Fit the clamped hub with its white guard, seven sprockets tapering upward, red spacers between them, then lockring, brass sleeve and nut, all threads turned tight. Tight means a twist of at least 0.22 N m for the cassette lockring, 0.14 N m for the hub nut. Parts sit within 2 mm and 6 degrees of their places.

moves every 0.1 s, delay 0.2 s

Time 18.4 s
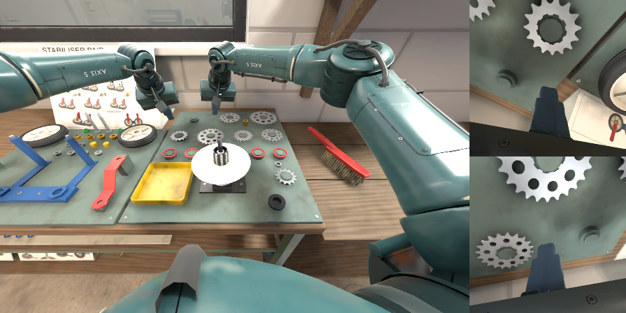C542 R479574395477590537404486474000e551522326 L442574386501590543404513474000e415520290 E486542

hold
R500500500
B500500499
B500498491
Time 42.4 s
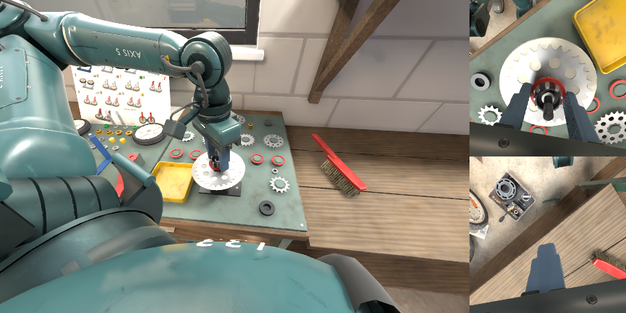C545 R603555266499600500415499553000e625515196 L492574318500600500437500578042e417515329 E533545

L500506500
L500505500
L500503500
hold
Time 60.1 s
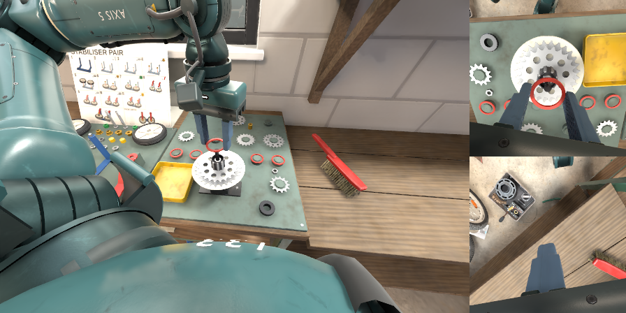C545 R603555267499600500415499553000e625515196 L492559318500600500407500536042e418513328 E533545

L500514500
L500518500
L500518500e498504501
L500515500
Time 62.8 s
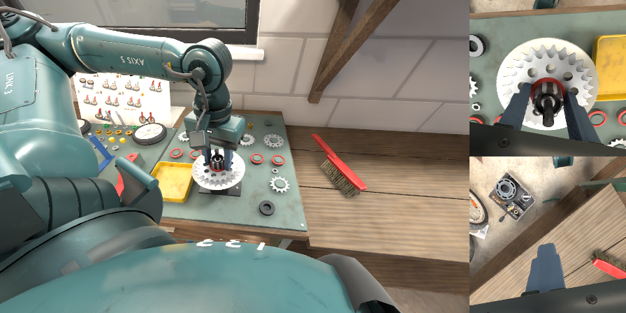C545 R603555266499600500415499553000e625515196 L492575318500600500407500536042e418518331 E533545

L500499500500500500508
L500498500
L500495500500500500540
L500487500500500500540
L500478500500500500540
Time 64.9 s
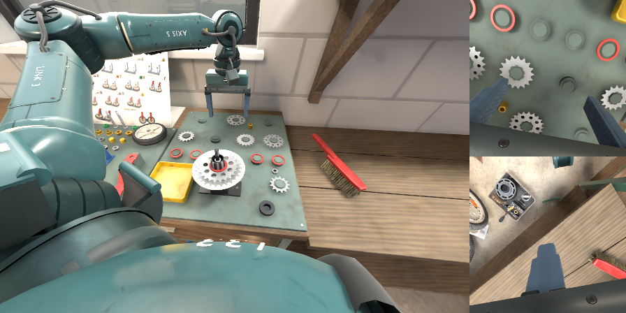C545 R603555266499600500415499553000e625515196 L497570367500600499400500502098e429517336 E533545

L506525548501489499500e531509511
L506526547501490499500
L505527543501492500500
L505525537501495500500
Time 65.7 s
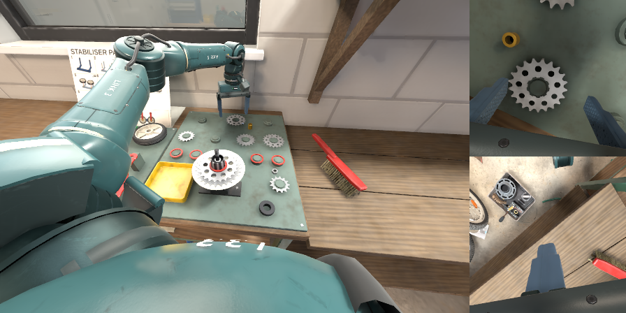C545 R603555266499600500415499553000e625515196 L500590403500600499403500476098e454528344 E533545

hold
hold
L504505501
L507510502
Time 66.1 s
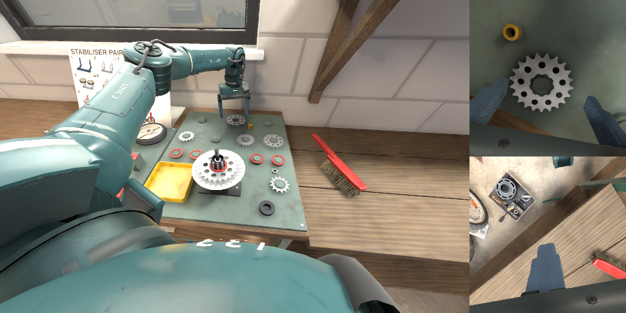C545 R603555267499600500415499553000e625515196 L500592405500600500403500477098e456530345 E533545

L506514501
L502514500
L501510500
hold
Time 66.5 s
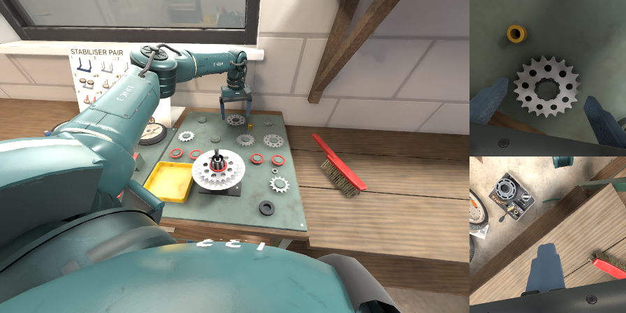C545 R603555266499600500415499553000e625515196 L502595405500600500403500476098e458532345 E533545

hold
L500499500500500500478
hold
L500500500
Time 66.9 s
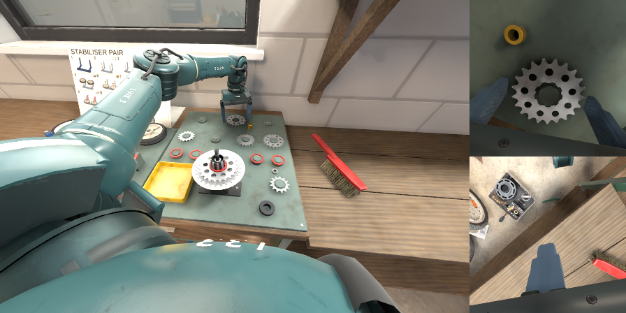C545 R603555267499600500415499553000e625515196 L503598405500600500403500476098e458533345 E533545

hold
L500500500
L500497500
L499493499
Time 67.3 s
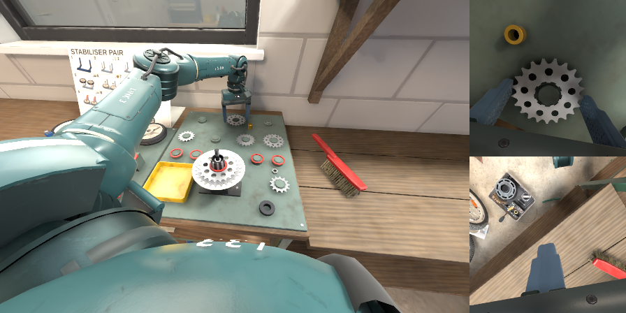C545 R603555266499600500415499553000e625515196 L503597405500600500403500476087e458533345 E533545

L499487494
L498483487
L497476476
L496471466
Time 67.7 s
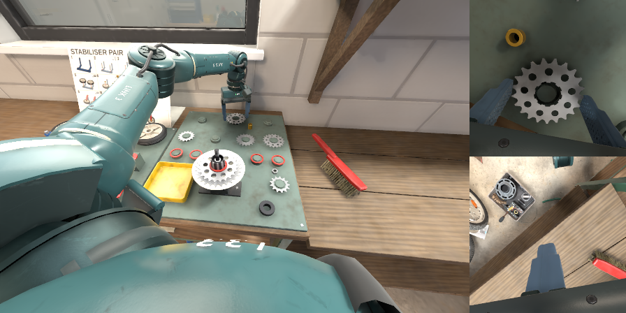C545 R603555266499600500415499553000e625515196 L502594403500600500403500476087e457531345 E533545

L494469458e464476490
L494470454e465478488
L494471452
L493473452
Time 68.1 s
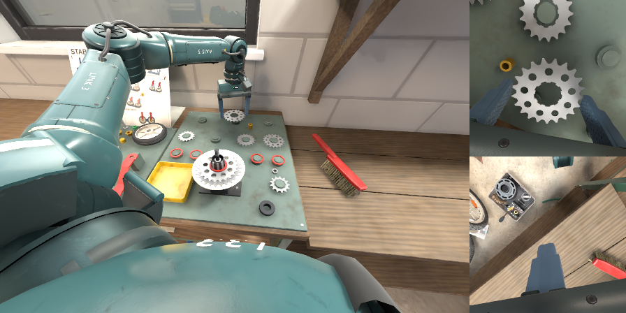C545 R603555266499600500415499553000e625515196 L501582389500600501403500476087e444522342 E533545

L493474451
L494475450
L494477449e479491488
L493478449e481491488
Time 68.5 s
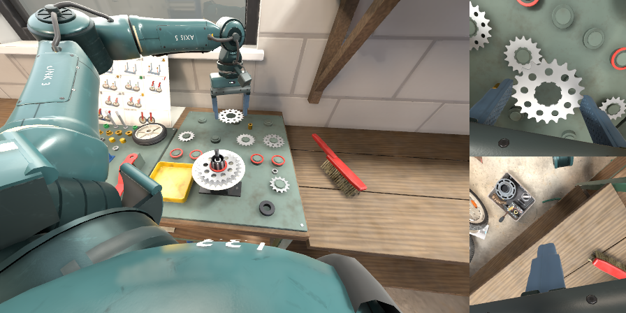C545 R603555266499600500415499553000e625515196 L498571368500600500403500476087e431517337 E533545

L493479448e483492488
L493481448
L494484447500500500500
L493486447
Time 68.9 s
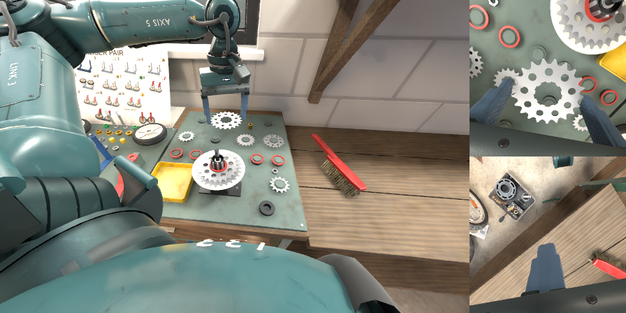C545 R603555266499600500415499553000e625515196 L495562347500600500403500476087e422514332 E533545

L494491449
L494496454e495492493
L496504467
L498509481
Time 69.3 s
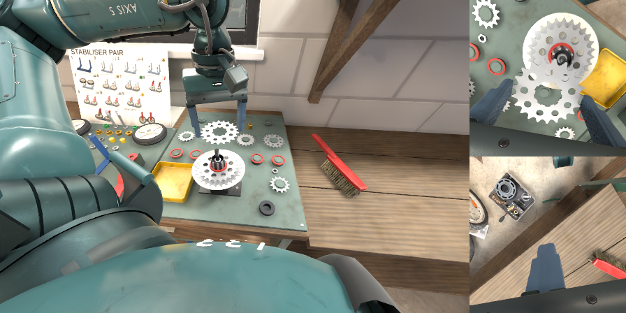C545 R603555267499600500415499553000e625515196 L493558325500600501403501476087e418512328 E533545

L499508492
hold
hold
hold
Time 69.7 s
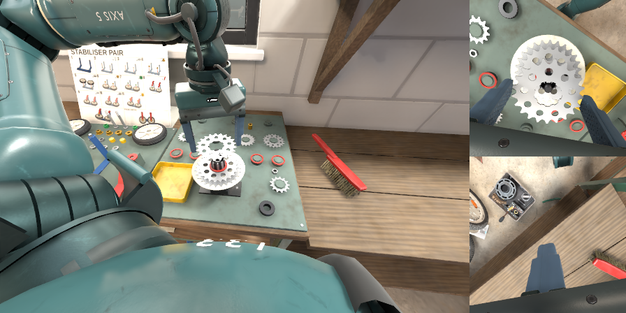C545 R603555266499600500415499553000e625515196 L492560318500600500403500476087e417511327 E533545

L501506500
L501512500
L500516500
L500517500
L500514500
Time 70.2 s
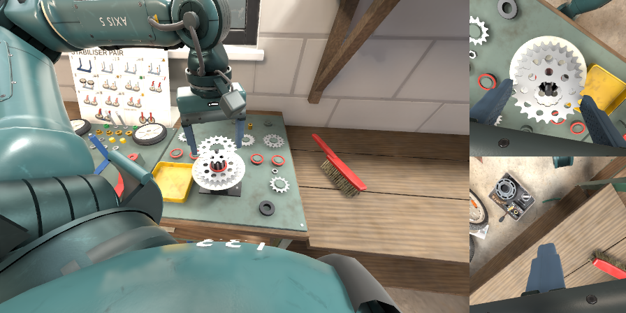C545 R603555266499600500415499553000e625515196 L492563318500600500403500476087e417512328 E533545

L500510500
L500505500
hold
hold
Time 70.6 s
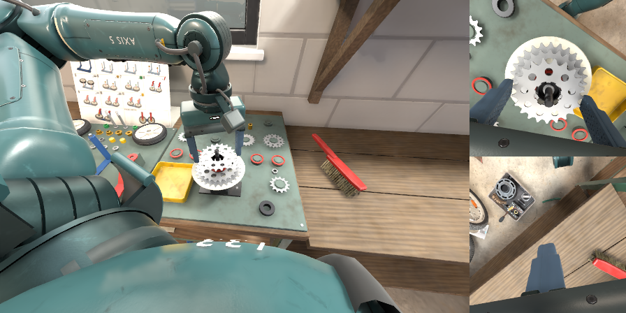C545 R603555266499600500415499553000e625515196 L492569318500600500403500476087e417514329 E533545

hold
L499502500
L499503500
L499503500
L500503501
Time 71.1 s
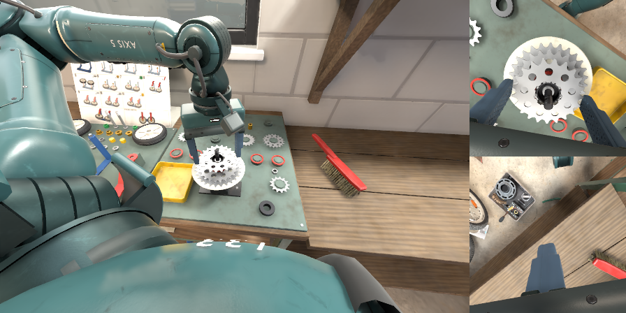C545 R603555266499600500415499553000e625515196 L492570318500600500403500476087e417514329 E533545

L500504500
L500506500
L500506500
L500506500
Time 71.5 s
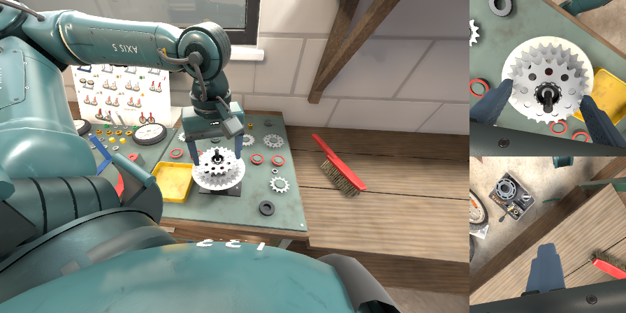C545 R603555266499600500415499553000e625515196 L491571318500600500403500476087e417515329 E533545

L500505500
L500505500
L500506500e500498499
L500506500
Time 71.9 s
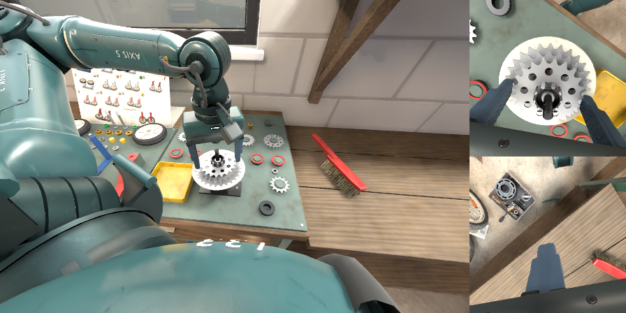C545 R603555266499600500415499553000e625515196 L491574318500600500403500476087e417516329 E533545

L500503500
hold
hold
L500501500500500500510
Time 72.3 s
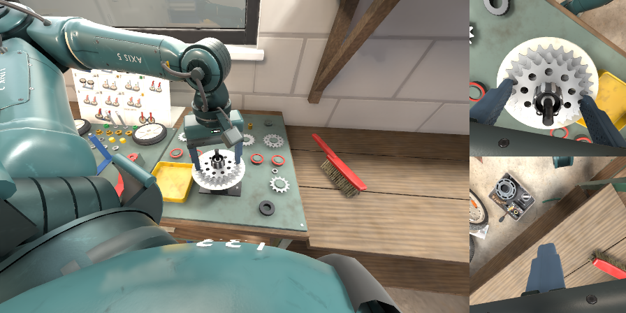C545 R603555266499600500415499553000e625515196 L491575318500600500403500476087e417516329 E533545

L500500500500500500508
L500499500
L500495500
L501486500
L501476500500500500460
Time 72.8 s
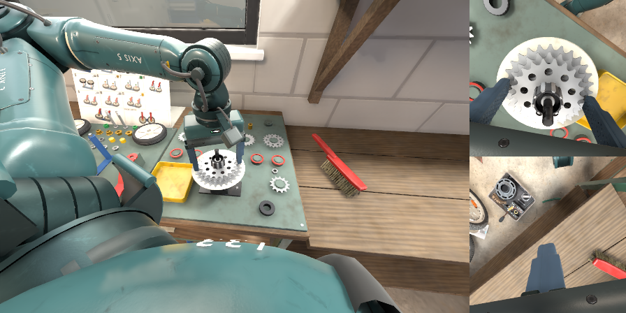C545 R603555266499600500415499553000e625515196 L491575318500600500403500476095e417516329 E533545

L500468500500500500460
L498466502500500500468
L494475507
L490488514
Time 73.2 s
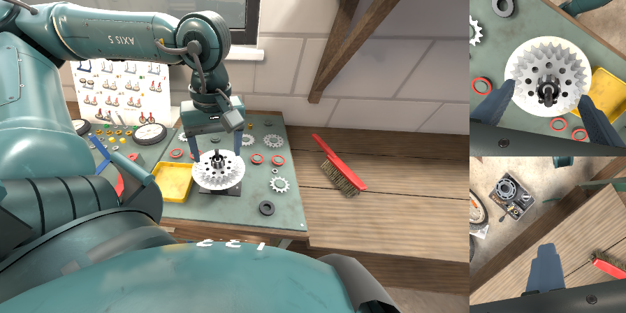C545 R603555266499600500415499553000e625515196 L492566318500600500403500476077e417513328 E533545

L483504524
L478516531e478523494
L475526534e477527492
L475532535
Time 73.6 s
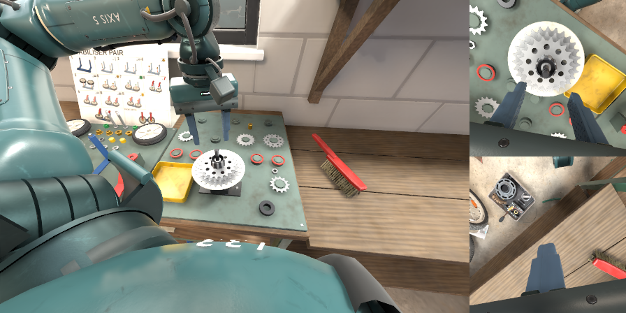C545 R603555267499600500415499553000e625515196 L487560324500600500403500477054e412516326 E533545

L475537534
L477540531
L480541528
L482539525
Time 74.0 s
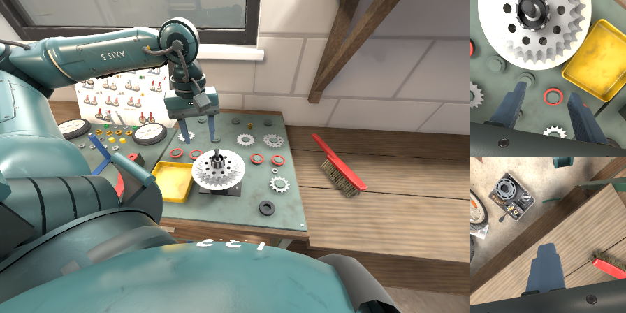C545 R603555266499600500415499553000e625515196 L477573338501600500403500476054e404528323 E533545

L487531518
L492523510
L497512504
hold
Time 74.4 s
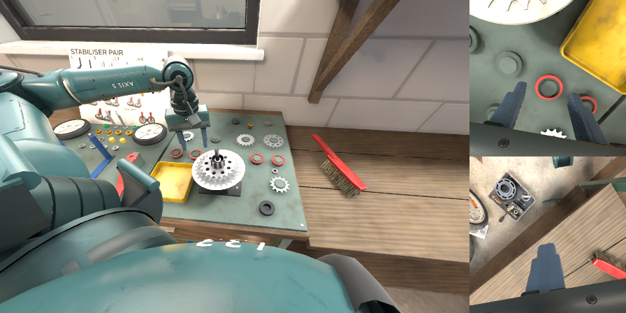C545 R603555266499600500415499553000e625515196 L469588348500600500403500476054e399536320 E533545

hold
hold
L500505501
L499510502
L499513502
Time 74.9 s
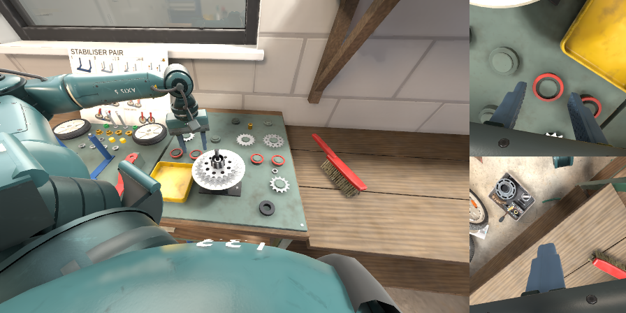C545 R603555266499600500415499553000e625515196 L469592349500600500403500477054e399537319 E533545

L499512501
L500509500
hold
L500501500
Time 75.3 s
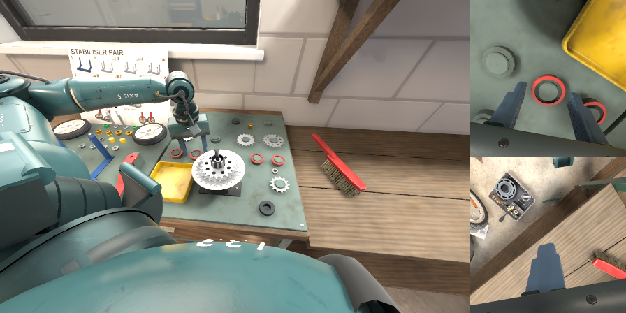C545 R603555266499600500415499553000e625515196 L468596350500600500403500476054e399537320 E533545

L500500500500500500478
hold
hold
hold
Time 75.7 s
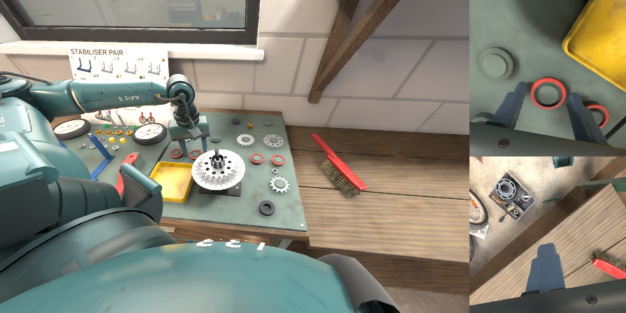C545 R603555266499600500415499553000e625515196 L468597350500600500403500477048e399537320 E533545

hold
L500497500
L500492500
L502484497
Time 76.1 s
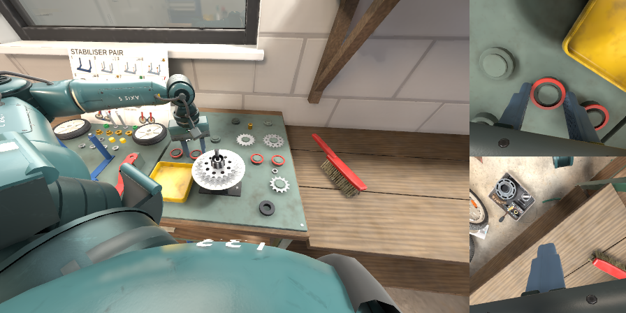C545 R603555266499600500415499553000e625515196 L468597350500600500403500476042e399537320 E533545

L506477492
L511468486
L515461480
L517458476
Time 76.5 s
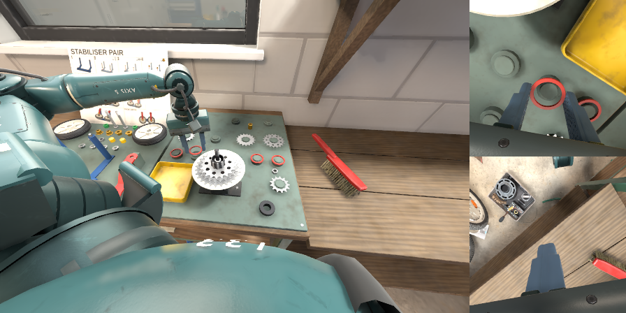C545 R603555266499600500415499553000e625515196 L470590347500600500403501476042e399536320 E533545

L518459474
L520460472
L522462470e518471509
L524466468e521468508
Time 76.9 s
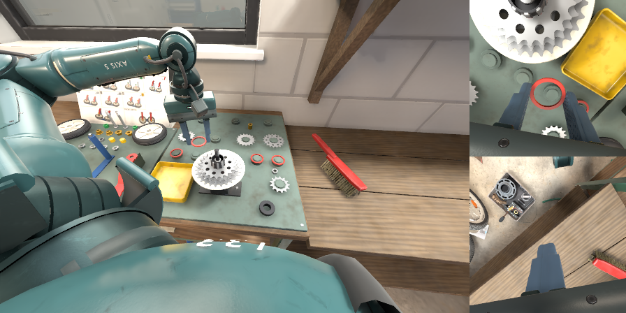C545 R603555266499600500415499553000e625515196 L477572337500600501403500476042e403530323 E533545

L524470468e523468506
L522480471
L518489475
L512501483
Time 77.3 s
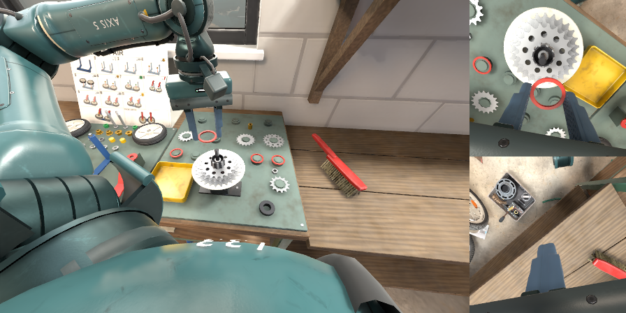C545 R603555266499600500415499553000e625515196 L487558324500600501403500476042e412517326 E533545

L507508491
L503508497
L501504499
hold
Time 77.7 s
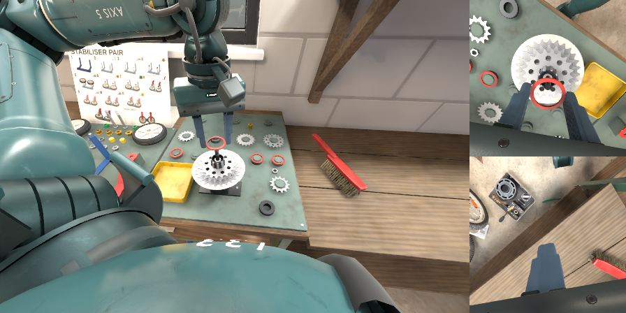C545 R603555266499600500415499553000e625515196 L492559318500600500403500476042e417512328 E533545

L500500500
L500501500
L500506500
L500512500
L500517500
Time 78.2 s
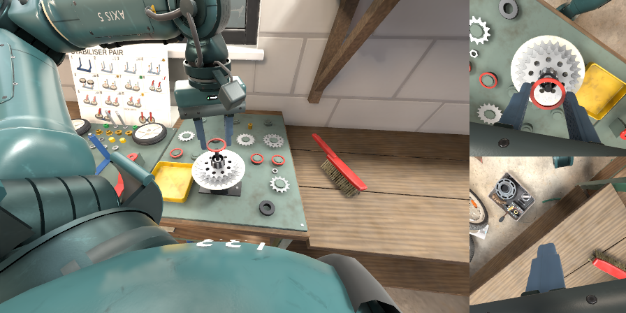C545 R603555267499600500415499553000e625515196 L492559318500600500403500476042e417513328 E533545

L500518500
L500515500
L499511500
L500506500
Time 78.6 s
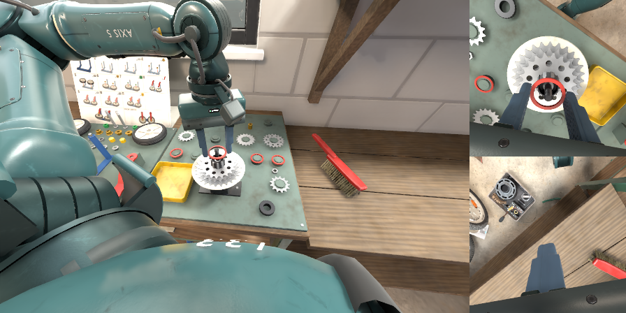C545 R603555266499600500415499553000e625515196 L492566318500600500403500476042e417515329 E533545

L500502500
hold
hold
L500500500
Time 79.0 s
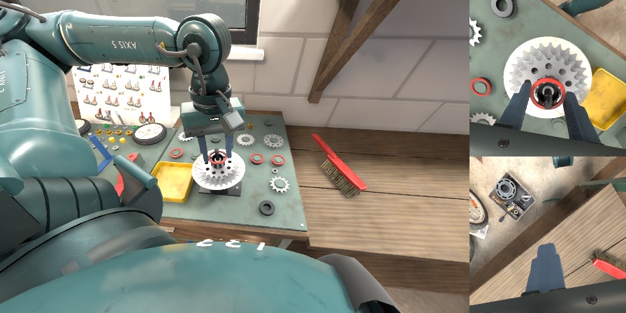C545 R603555266499600500415499553000e625515196 L492569318500600500403500476042e417516330 E533545

L500501500
L500502500
L500503500
L500504500e500497499
L500505500
L500505500
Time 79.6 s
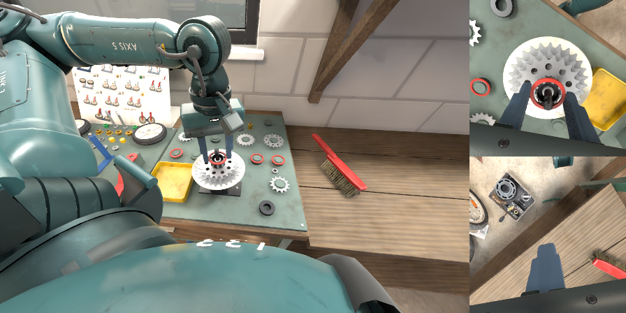C545 R603555266499600500415499553000e625515196 L492569318500600500403500476042e417517330 E533545

L500506500
L500506500
L500506500
L500505500
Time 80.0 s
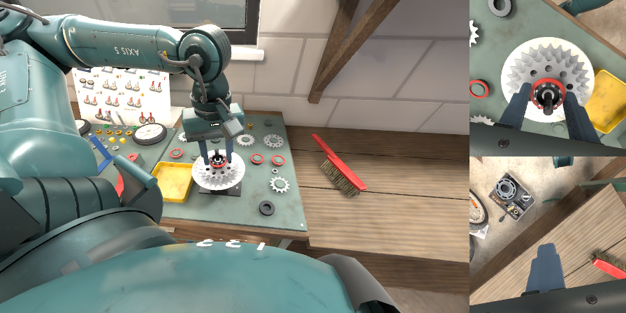C545 R603555267499600500415499553000e625515196 L492572318500600500403500476042e417517330 E533545

L500505500
hold
L500501500
hold
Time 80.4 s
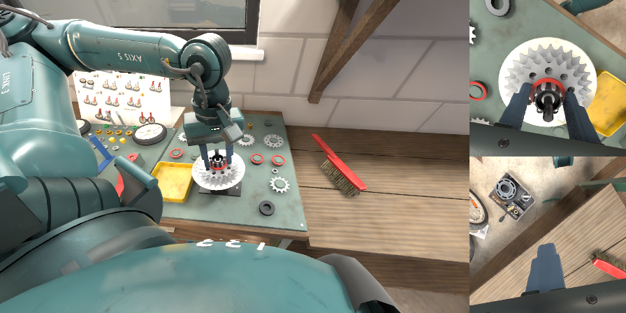C545 R603555266499600500415499553000e625515196 L492574318500600500403500476042e417517330 E533545

hold
L500500500500500500510
L500499500500500500508
L500498500
L500495500500500500539
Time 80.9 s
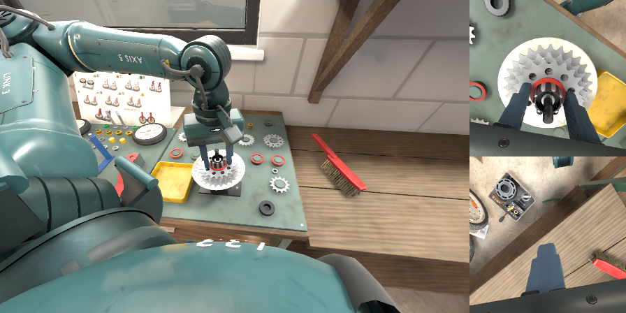C545 R603555266499600500415499553000e625515196 L492574318500600500403500476047e417518330 E533545

L500487500
L500477500
L501470501
L502469502
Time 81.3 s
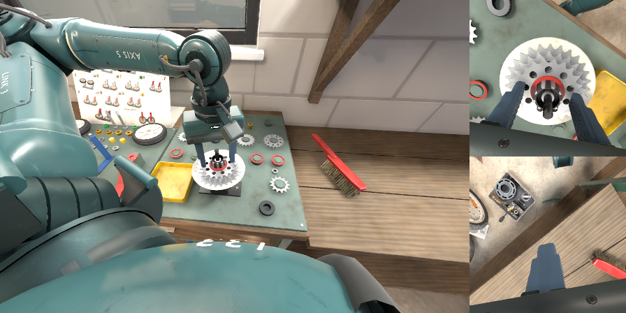C545 R603555266499600500415499553000e625515196 L492572318500600500403500476063e417517330 E533545

L508477509
L515487517e513489503
L524499527e521490507
L531507534e528494511
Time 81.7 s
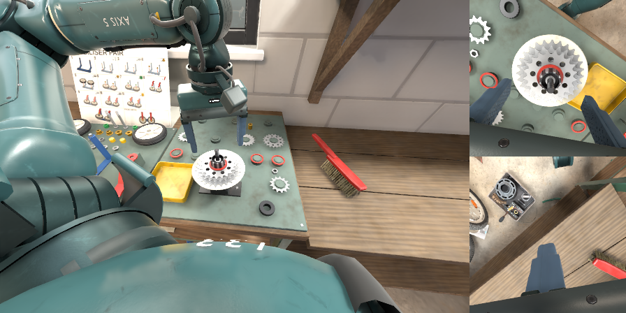C545 R603555267499600500415499553000e625515196 L493560319500600500403500476090e419513329 E533545

L534515538e532498514
L534519539e533501514
L533522538e533504513
L533524537e534507512
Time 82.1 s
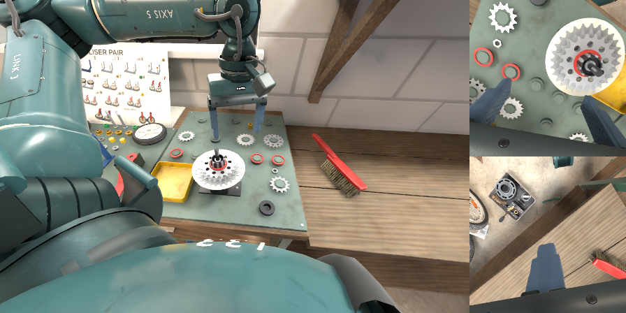C545 R603555266499600500415499553000e625515196 L505562332500600500403500476090e430510333 E533545

L533526537e535509511
L532528536e535511510
L531530535e536514509
L530531534e536516508
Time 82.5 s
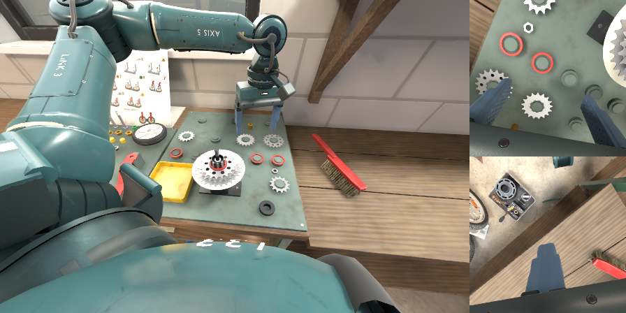C545 R603555266499600500415499553000e625515196 L519571348500600499403500476090e444512339 E533545

L528532532
L524530528
L517525520
L510518512
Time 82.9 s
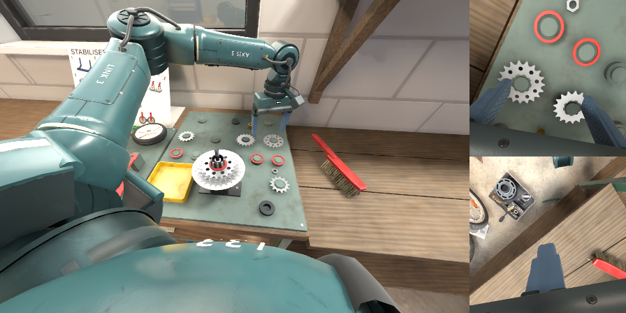C545 R603555267499600500415499553000e625515196 L531584362500600500403500476090e459519342 E533545

L505510505
hold
hold
L499500500
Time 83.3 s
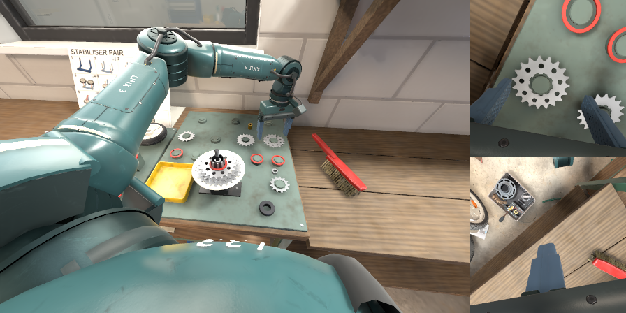C545 R603555266499600500415499553000e625515196 L536592368500600500403500477090e466524343 E533545

L500501501
L504505501
L508510501
L506513501
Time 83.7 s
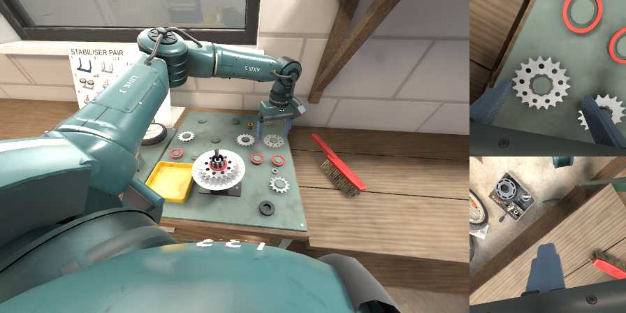C545 R603555266499600500415499553000e625515196 L536592369500600500403500476090e466524343 E533545

L503514501
L500510501
L500504500
hold
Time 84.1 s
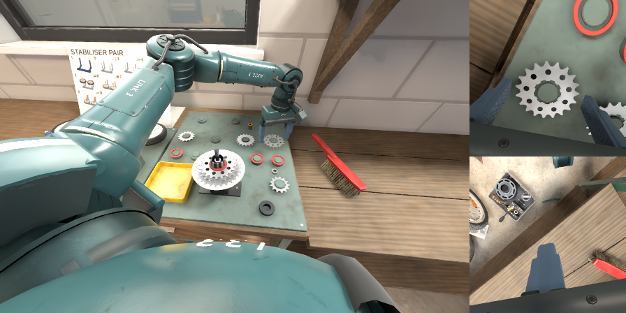C545 R603555266499600500415499553000e625515196 L538597369500600500403500476090e469527343 E533545

L500500500500500500478
hold
hold
hold
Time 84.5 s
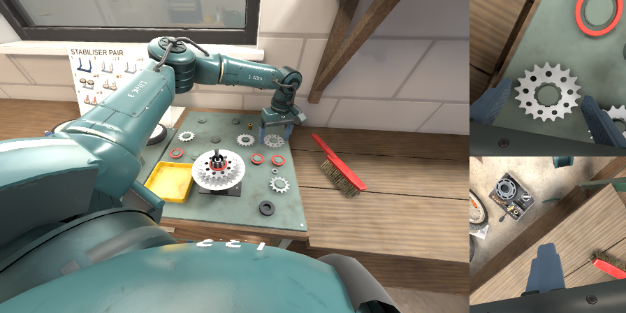C545 R603555266499600500415499553000e625515196 L538598369500600500403500476086e469528343 E533545

L500499500
L500496500
L499492499
L496487496
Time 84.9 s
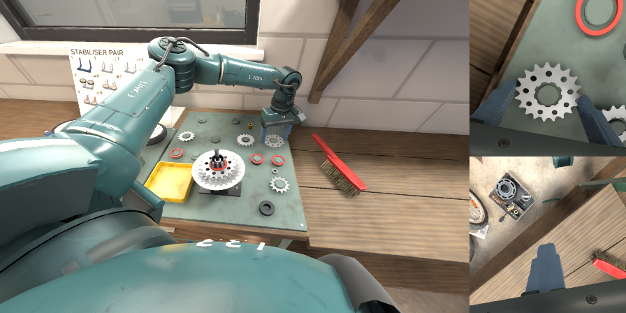C545 R603555266499600500415499553000e625515196 L538598369500600500403500476079e469528343 E533545

L492482492
L486474484
L480469477
L475467473e469477495
